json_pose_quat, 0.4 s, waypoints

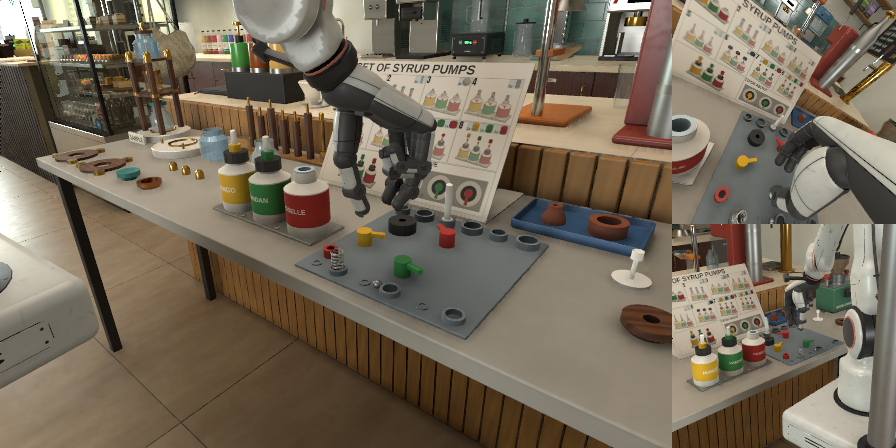R 525 -272 109, -1 0 -100, 92 -40 -1, 33, tips 21 39 176, 34 94 178, 9 94 178, -14 57 94, -30 56 85. Base. Camera 19 -576 338, 73 55 -41, 59 -81 -4
{"arm": {"position": [0.525, -0.272, 0.109], "rotation": [0.002, -0.837, -0.548, 0.005], "gripper": 0.033, "thumb": [0.021, 0.039, 0.176], "index": [0.034, 0.094, 0.178], "middle": [0.009, 0.094, 0.178], "ring": [-0.014, 0.057, 0.094], "little": [-0.030, 0.056, 0.085]}, "base": [0.000, 0.000, 0.000]}

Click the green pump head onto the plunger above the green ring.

{"arm": {"position": [0.516, -0.319, 0.058], "rotation": [0.001, -0.745, -0.667, 0.002], "thumb": [0.021, 0.040, 0.176], "middle": [0.008, 0.093, 0.178], "little": [-0.030, 0.055, 0.084]}}
